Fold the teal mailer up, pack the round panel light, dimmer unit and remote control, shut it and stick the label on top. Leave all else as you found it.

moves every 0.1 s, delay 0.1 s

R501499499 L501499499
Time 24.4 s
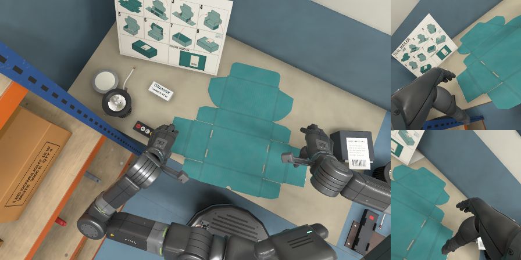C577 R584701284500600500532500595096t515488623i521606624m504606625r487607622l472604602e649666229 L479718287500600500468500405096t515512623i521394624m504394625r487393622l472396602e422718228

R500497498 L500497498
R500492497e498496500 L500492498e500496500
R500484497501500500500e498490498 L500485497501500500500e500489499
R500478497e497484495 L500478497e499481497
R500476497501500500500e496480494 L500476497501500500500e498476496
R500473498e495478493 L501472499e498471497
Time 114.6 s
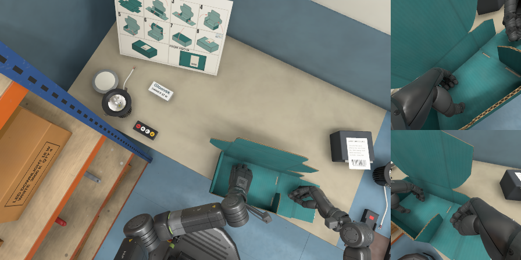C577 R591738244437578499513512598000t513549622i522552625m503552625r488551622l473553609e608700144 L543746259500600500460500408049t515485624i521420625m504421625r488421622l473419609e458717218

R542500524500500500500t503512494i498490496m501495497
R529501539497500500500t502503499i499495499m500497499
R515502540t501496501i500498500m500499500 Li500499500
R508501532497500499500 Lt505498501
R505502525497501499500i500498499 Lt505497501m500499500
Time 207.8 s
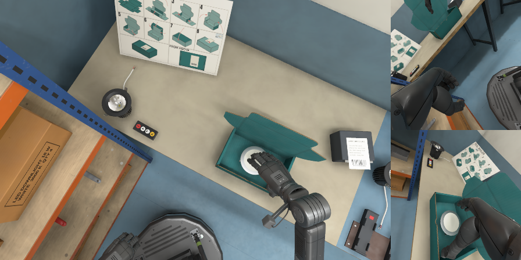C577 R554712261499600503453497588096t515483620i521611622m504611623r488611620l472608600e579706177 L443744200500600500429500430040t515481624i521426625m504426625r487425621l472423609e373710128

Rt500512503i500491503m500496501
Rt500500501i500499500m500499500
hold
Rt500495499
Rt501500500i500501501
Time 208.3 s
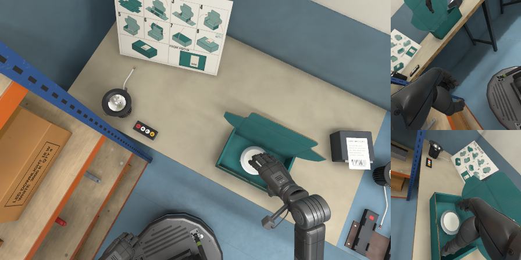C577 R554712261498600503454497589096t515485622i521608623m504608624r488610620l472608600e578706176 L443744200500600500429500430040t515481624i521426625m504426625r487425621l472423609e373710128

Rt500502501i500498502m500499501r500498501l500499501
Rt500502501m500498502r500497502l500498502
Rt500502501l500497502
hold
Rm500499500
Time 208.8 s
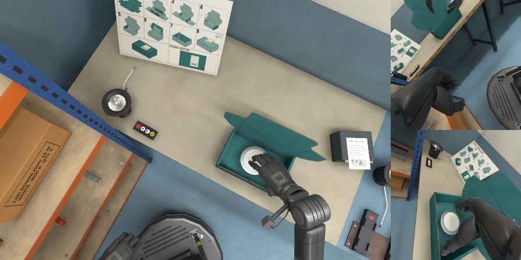C577 R554712261498600503454497589096t515488623i521604625m504606626r488607622l472605602e578706176 L443744200500600500429500430040t515481624i521426625m504426625r487425621l472423609e373710128

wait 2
B500498495
B500494485
B500490473
B500486462
B500482453
B499478443
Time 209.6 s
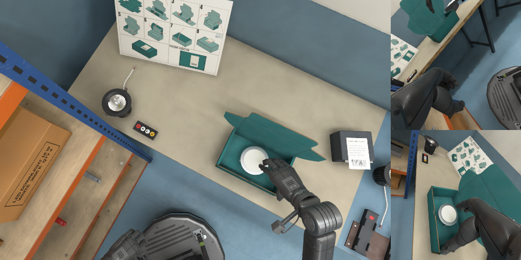C577 R564712257499600503460497592096t515488623i521604625m504606625r488607622l472605602e583706171 L449744203500600500424500435040t515481624i521426625m504426625r487425621l472423609e375710136

B499475435
B499472429
B499470424
B498469419
B498468416
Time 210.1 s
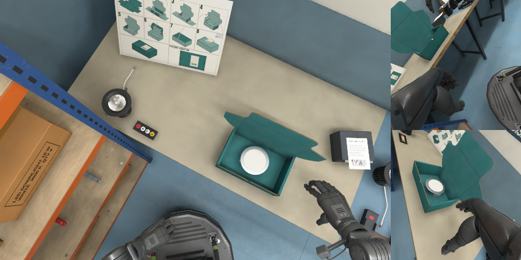C577 R599712237499600503482497598096t515488623i521604625m504606625r488607622l472605602e597706149 L474744212500600500411500454040t515481624i521426625m504426625r487425621l472423609e386710164

B498468416
B498468415
B498469418
B499470423
B499472429
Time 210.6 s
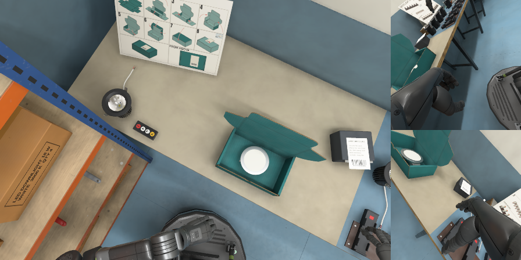C577 R635712201500600503512497599096t515488623i521604625m504606625r488607622l472605602e606706118 L508744214500600500401500483040t515481624i521426625m504426625r487425621l472423609e410710195

B499475434
B499478442
B500481451
B500485461
B500490472
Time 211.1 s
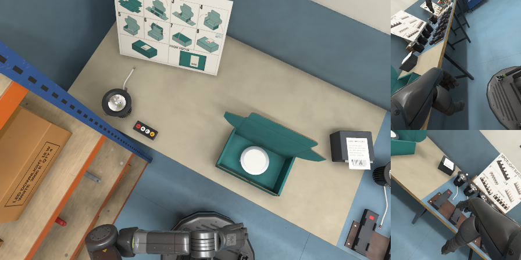C577 R653712171501600503532497595096t515488623i521604625m504606625r488607622l472605602e607706093 L531744210500600500400500504040t515481624i521426625m504426625r487425621l472423609e433710212

B500494483
hold
hold
hold
hold
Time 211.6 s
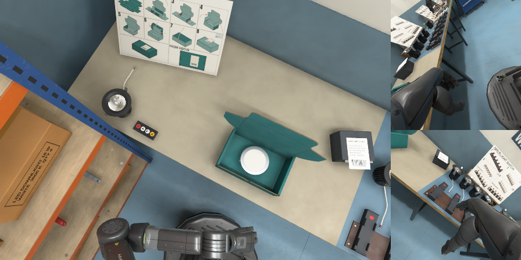C577 R657712160501600503539497592096t515488623i521604625m504606625r488607622l472605602e607706087 L539744207500600500401500511040t515481624i521426625m504426625r487425621l472423609e439710216

hold
R495499513t500501500i500499500r500498500l500499501 L498493510500496499500i500499500m500499500
R490498527499501500500t500507502i500496501m500498500r500495500l500497502 L496487520500491497500t500502500i500498500m500498500r500499500l500499500
R484496543499502500500t500502501i500498501r500498500l500498501 L493479531501486495500
R482495550499502500500t500508502m500499500r500495500l500496502 L492476537501483495500t500503500i500497500m500498500r500498500l500498500
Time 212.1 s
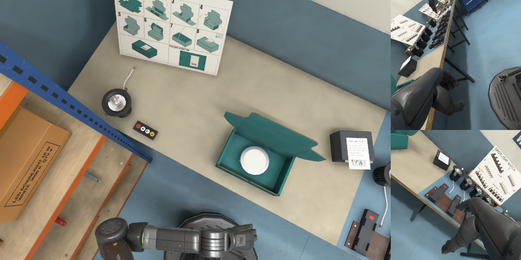C577 R656712163501600503539497592096t515488623i521602625m504606625r488606622l472604602e609706089 L538743209501600500400501508040t515481624i521426625m504425625r487425621l472423609e437709216

R480495554499502500500t500517503i500498501m500497501 L492473540501481495500i500498500l500498500
R480496555499502501500t500505500i500500499m500495500r500496500l500497501 L492473541501480494500t500502500i500498500m500498500r500497500l500497500
R479496555500502501500i500500499m500496500r500496500e525501543 L491473540502480494500
R478495554500502500500i500500498m500495499r500496500l500499501e520503548 L490474541502480495500t500502500i500498500m500498500l500498500
R474495552501501500500i500498500m500496500r500496500e514505550 L489477542502478497500
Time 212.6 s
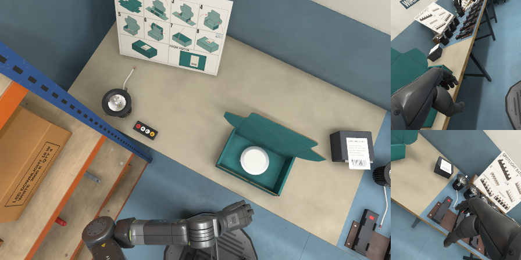C577 R646711190500600500543500590085t515499626i521598626m504600626r488599622l473595607e623705105 L535729230511599504404511474047t515484624i521422625m504422625r487421621l472419609e431705217

R470495549t500499499i500495500m500495500r500496500l499499500e508505549 L489481543503476499500t500502500i500498500m500498500r500499500l500499500
R466495545502498499500t500504500i500495500m500495500r500496500e501507546 L488485543504474501500m500499500
R465494540503497499500m500495500r500495500l500497501 L487489542505473504500m500499500r500498500l500499500
R463495536504497499500i500496500m500495500 L486493541505472506500
R463495532504497499500t500504500i500495500m500495500r500496500l500497502 L486496540505472506500t500501500i500499500m500499500l500499500
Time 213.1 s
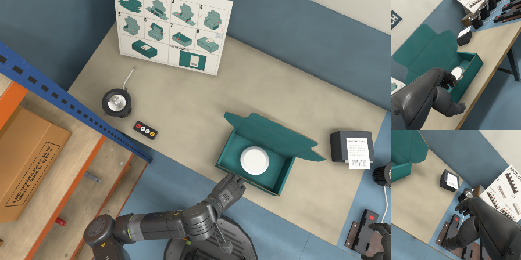C577 R631708214501600502542498591078t515500625i521592625m504594625r488593622l472593607e627708129 L529720251508599514423515438051t515486624i521420625m504420625r487420621l472418609e434706219

R462495531504496498500i500496500m500496500 L486497540505471507500
R462495531504495498500t500503500i500496500m500495500r499496500l500496501 L486497540505471507500l500499500
R462495531504496499500t500503500 L486497540505471508500
R463495530504496499500t500503500i500497500m500496500r500496500l500497500 L486498539505472508500t500501500i500499500m500499500r500499500
R467495526504497499500t500503500 L488498535505476507500
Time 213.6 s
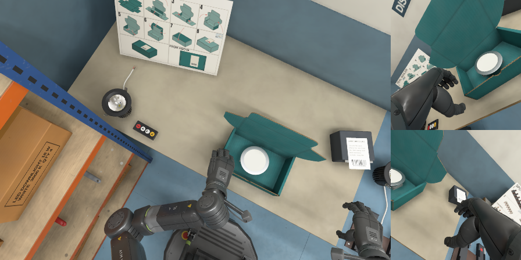C577 R614706229504600508536491593068t515504625i521587625m504587625r488588622l473589609e621711147 L522719270491597520456514411052t515487624i521419625m504419625r487419621l472417609e448710224

R472496522503497499500t500503500 L490497529504480506500
R484497512502498500500t500505500i500497500m500498500 L495498516502488504500
Rt500512500i500493500m500496500
Rt499500500i500499500m499500500
Rt499498500i500502500m500501500
